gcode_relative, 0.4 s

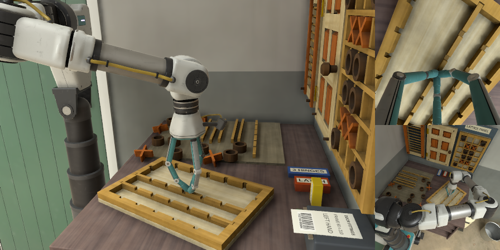R 483 -391 39, 1 0 -100, -47 -88 -1, 0, tips 0 -3 199, 1 4 198, -6 2 198. Base. Camera 599 -1120 458, -15 93 -32, 99 14 -4

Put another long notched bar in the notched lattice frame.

G91 G1 X9.2 Y21.8 Z46.4 A0.1 B0.2 C-3.0 S0.0
M100 (thumb) 0.0 -28.8 7.9
M100 (index) 29.3 17.4 13.0
M100 (middle) -28.9 15.9 12.2
